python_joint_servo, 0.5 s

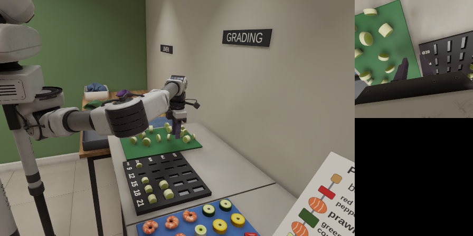R joints 53 103 -84 106 -76 92 55, 717 9 95, -1 0 -100, -2 -100 0, 31. Torso joints 634. Base. Camera 408 -770 492, 35 87 -36, 93 -36 3
arm.servo_j([0.928, 1.794, -1.471, 1.848, -1.323, 1.610, 0.952])
arm.gripper.move(0.031)
torso.move(0.634)
base.move(0.000, 0.000, 0.000)

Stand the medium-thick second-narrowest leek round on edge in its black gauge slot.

arm.servo_j([0.586, 1.799, -1.543, 1.567, -1.343, 1.599, 1.014])
